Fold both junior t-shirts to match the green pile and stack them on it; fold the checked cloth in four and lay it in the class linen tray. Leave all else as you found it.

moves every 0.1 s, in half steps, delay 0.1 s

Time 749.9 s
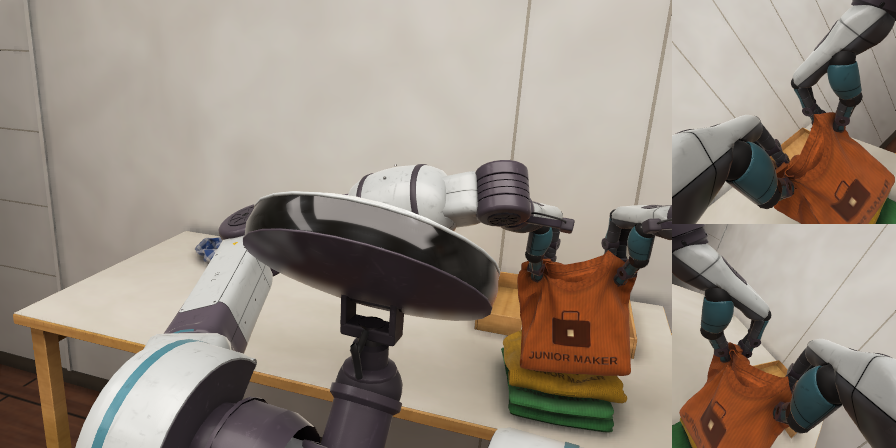C517 R629595508495595532486467593003t522541654i529566655m506563656e669608373 L597598515519594527446533423003t521458653i531433655m505436656e468589518

R503520501 L500528500496500501500
R501528502497498499500 L500532500
R500524500 L500530500499500503500
R500518500 L500524500
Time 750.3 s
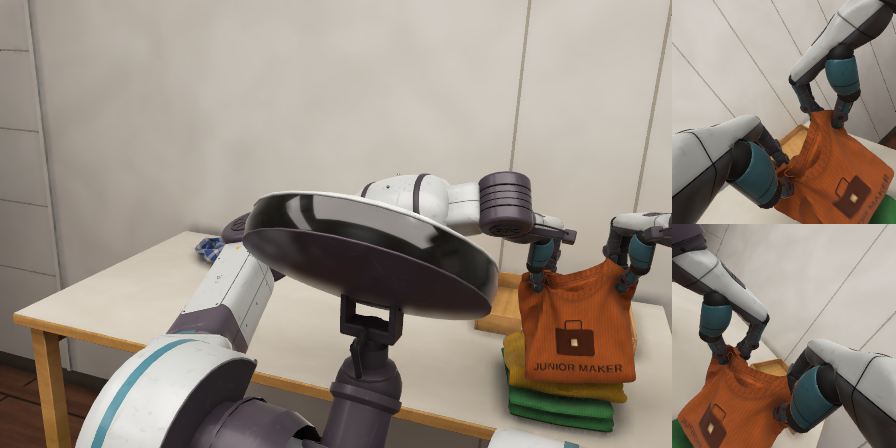C517 R629599508495595531485469594003t522541654i529566655m506563656e669610372 L597603515518595526446532422003t521458654i531433655m505436656e468592519

L500512500e498504501
R500502500 Le494494500
hold
hold
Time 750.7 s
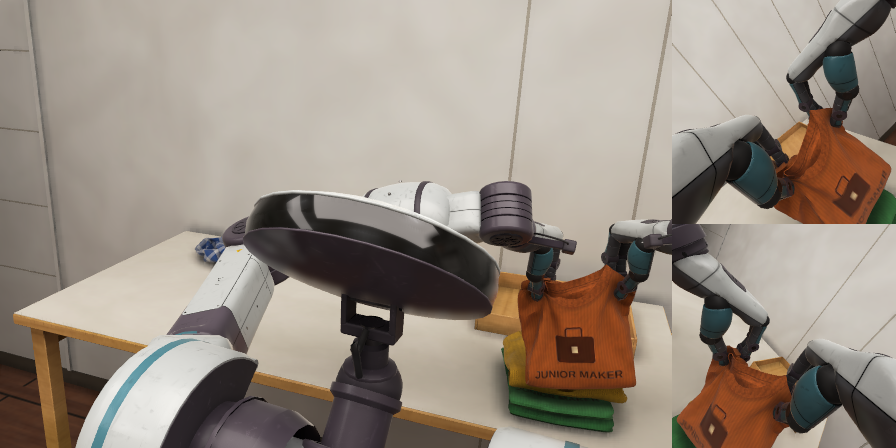C517 R629602508495595531484469594003t522541654i529566655m506563656e669611371 L598607515517595526446531422003t522458654i531433655m505436656e468593519

hold
hold
hold
hold
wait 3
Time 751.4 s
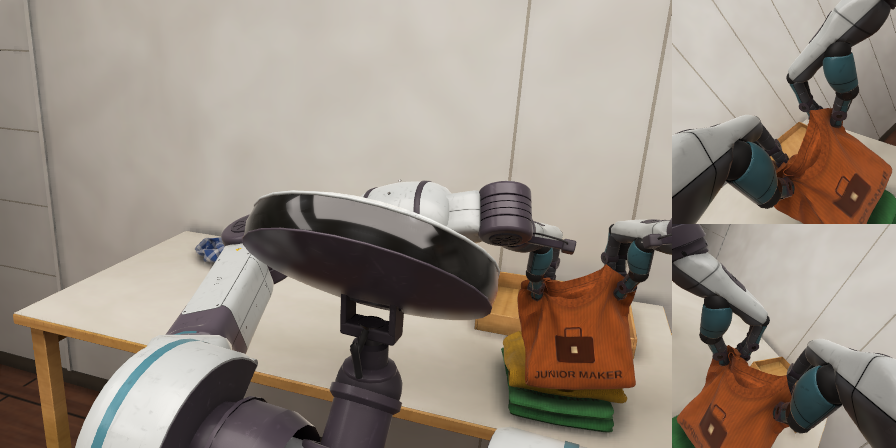C517 R629602508495595531484469594003t522541654i529566655m506563656e669611371 L597606515517595526446531422003t522458653i531433655m505436656e468592519

hold
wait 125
R496502500498500501500 L496500501498500501500
R490506502496502500500 L491500504
R485508506 L487502505496500501500
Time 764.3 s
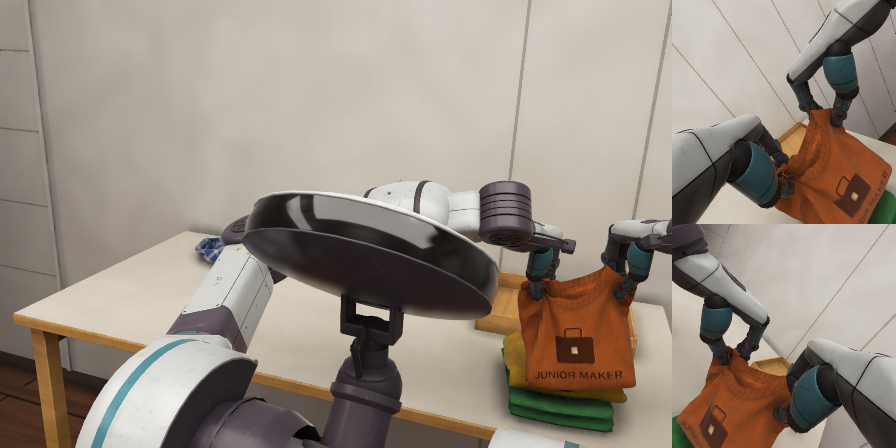C517 R629602508495595530484469594003t522541654i529566655m506563656e669611371 L597606515517595525446530422002t522458653i531433655m505436655e468593519

R486512508495500498500 L485506506494500502500
R491522506493500499500 L491512506495500504500
R498528505493500499500 L498520505495500504500
R503532507494500500500 L502530506495500504500
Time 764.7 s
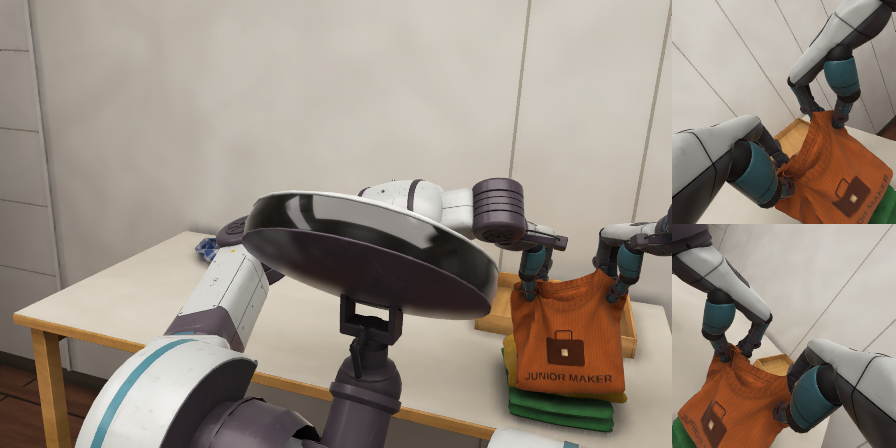C517 R626605509496596526485473595003t522541654i529566655m506563656e669611374 L594608516516596522445527421002t522458653i531433655m505436655e466594519

R504532509494500500500 L504536509495500504500
R503530514493500499500 L505534513493500505500
R503526518490500497500 L505526517491500506500
R505522524488500498500e494492533 L506520521491500506500e504502500
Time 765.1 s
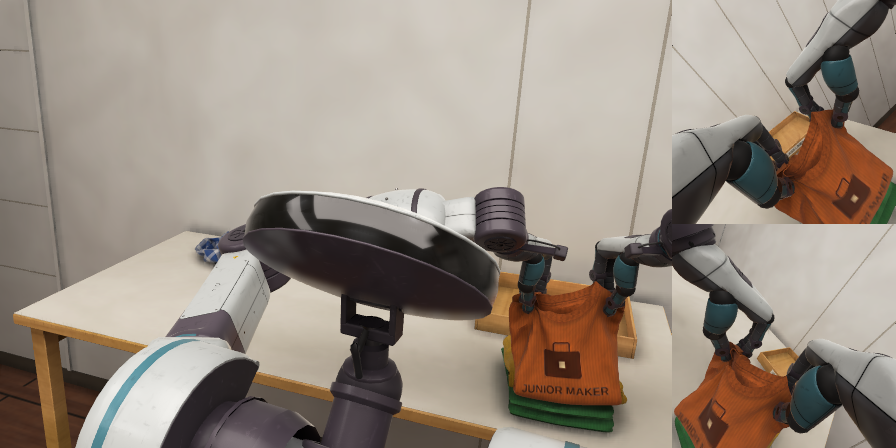C517 R627612511496598521485478596003t522541654i529566655m506563656e668612377 L595615518512598518444522420002t522458653i531433655m505436655e466598519

R507520529488500498500 L508518525491500506500
R508518531488500498500 L509516529490500506500
R509520533488500498500 L509516529490500506500
R510520530490500497500 L509518529491500506500
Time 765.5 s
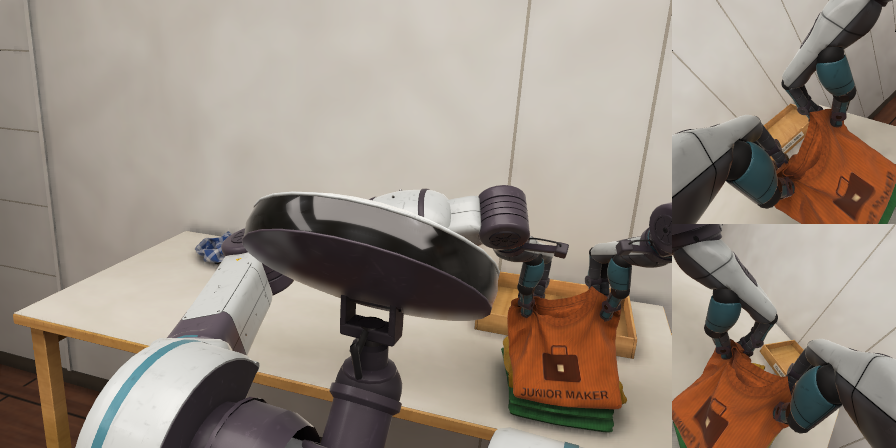C517 R628617516497599513484487598003t522541654i529566655m506563656e667612385 L597619523508599511444513419002t522458653i531433655m505437655e468599519

R507520529490500496500 L508520525491500506500
R507520527488500496500 L508520525491500506500
R507520527488500498500 L510520524491500506500
R509522527490500497500 L510520524491500506500
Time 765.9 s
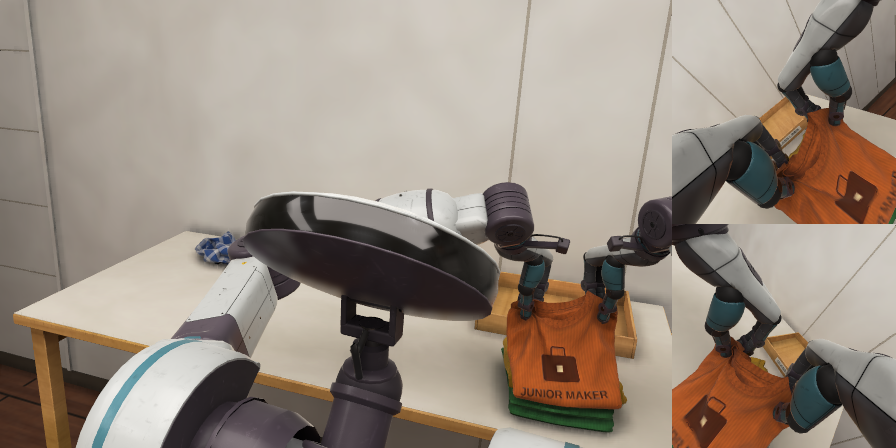C517 R630621523499600504484496599003t522540654i529566655m506563656e664611394 L598624528503600504443505418002t522458654i531433655m505437655e471601519

R509522527490500497500 L510518524492500507500
R508522525490500497500 L508520525492500507500e512500497
R508522525490500497500 L507522523491500506500
R506524526490500497500 L509522522491500506500
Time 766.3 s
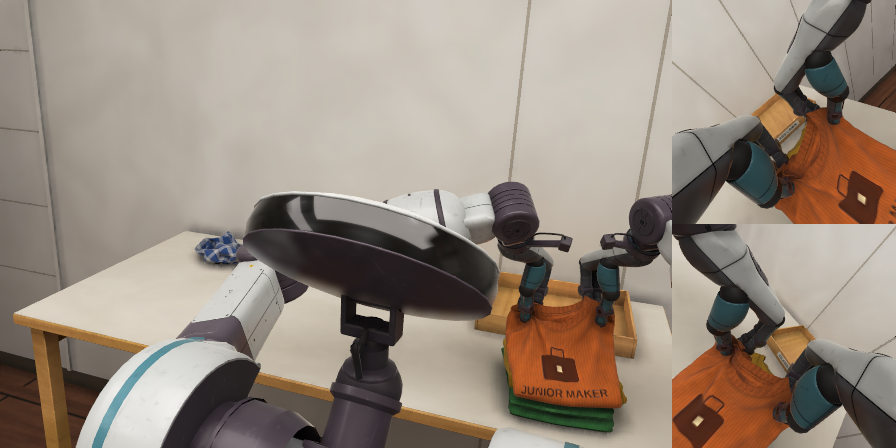C517 R632626528500600496484504599003t522540654i529566655m506563656e661611401 L600628533498600497443496418002t522458654i531434655m505437655e474602519

R506526526490500497500 L509522522491500506500
R508526525490500497500e484492536 L507524523491500506500
R508526525488500498500e484490535 L507524523491500506500
R507524523490500497500 L508524520491500506500
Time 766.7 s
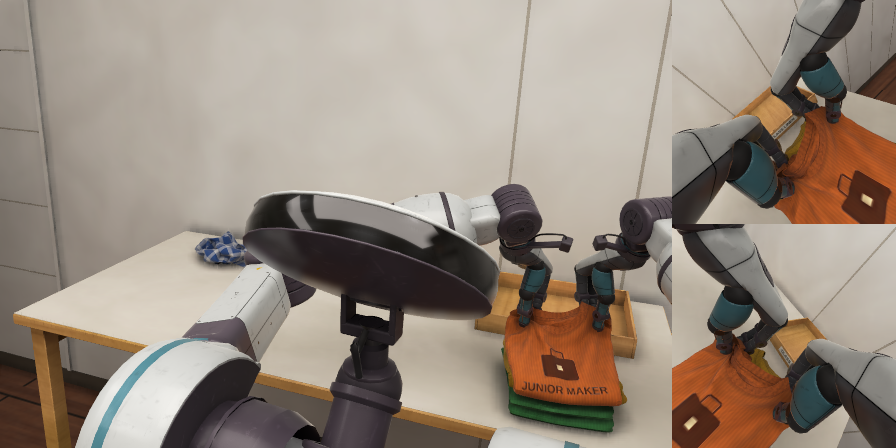C517 R633632533502599488484512598003t522540654i529565654m506563655e658610409 L602633538493599490443488418002t522458654i531434655m505437655e478604518

R507526523490500497500 L508526520493500505500
R506526521490500497500 L506526521493500505500
R506528519490500497500 L506526519491500506500
R505530517490500497500 L507526517491500506500
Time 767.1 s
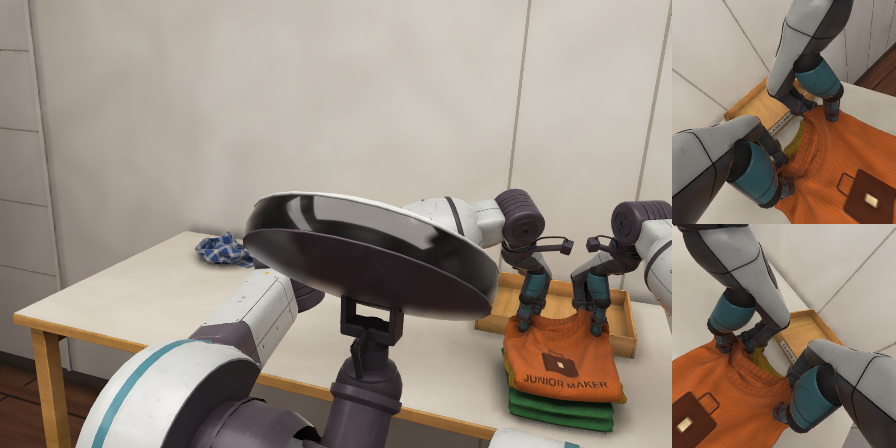C517 R635637538503598480484520597003t522540654i529565654m506562655e654610416 L603639542489598484444480419002t522458654i531434655m505437655e482606517

R505528517490500497500 L507526517493500505500
R505524513492500497500 L505522513495500504500
R504520509495500498500 L504518509495500504500e514498497
R503516507495500498500 L503512507497500503500
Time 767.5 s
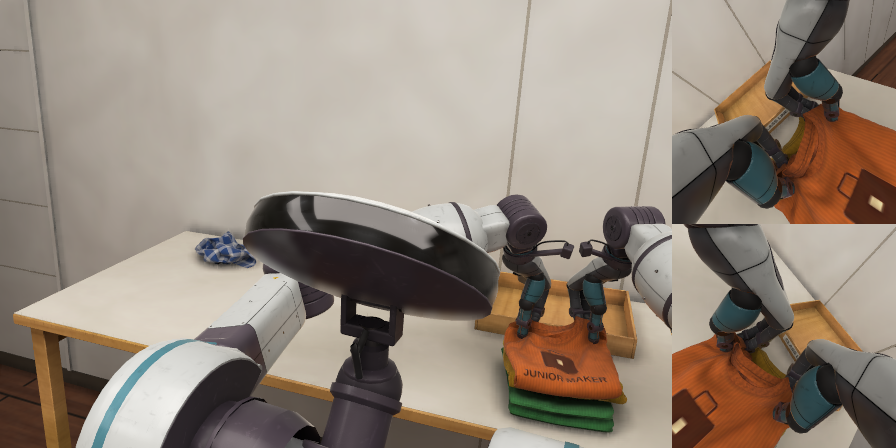C517 R636643541504596474484527595003t522540654i529565654m506562655e650611422 L604644546485596478445474421002t522458654i531434655m505437655e487608516

R502510506 L502508506499500503500
hold
R500502500
L500500500500500500500
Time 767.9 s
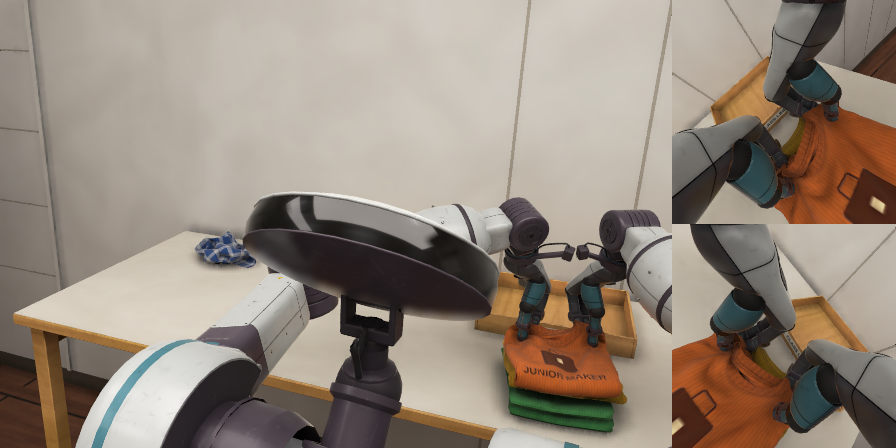C517 R636646542505596471485529594003t522540654i529565654m506562655e649611424 L605646547483596476446471421002t522458654i531434655m505437655e488608516

hold
hold
R501502504501500502500i500487495m501492496 L501502502502500499500m501509496
R502502506503502501500t500513495i500498498m500503498 L500502504503498497500t500488496i499503498m501498499
